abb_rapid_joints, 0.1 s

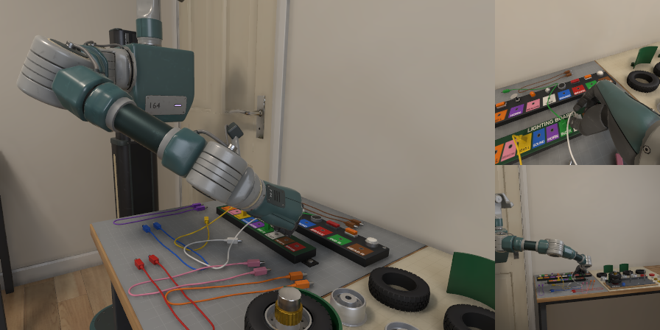R joints 85 29 -115 63 -16 49 142, 589 1 56, -50 48 -72, 69 73 1, 5, tips 15 32 125, 15 61 126, 6 43 74, -10 40 65, -22 39 59. Torso joints 638. Base. Camera 980 -445 293, -72 66 -21, 67 74 3
MoveAbsJ [85.2,28.9,-114.5,62.8,-15.6,48.8,141.7], vmax, fine, tool0;
g_MoveTo 4.5;
Set_thumb [14.8,32.5,124.8];
Set_index [15.4,60.8,125.7];
Set_middle [6.3,43.2,73.8];
Set_ring [-9.8,39.7,64.9];
Set_little [-21.7,39.0,59.0];
Set_torso [638.4];
Set_base [0.0,0.0,0.0];

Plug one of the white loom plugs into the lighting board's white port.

g_MoveTo 2.2;
Set_thumb [14.7,35.5,124.8];
Set_index [15.9,58.2,125.7];
Set_middle [6.2,43.3,73.5];
Set_ring [-9.8,40.2,65.3];
Set_little [-21.6,39.1,59.7];
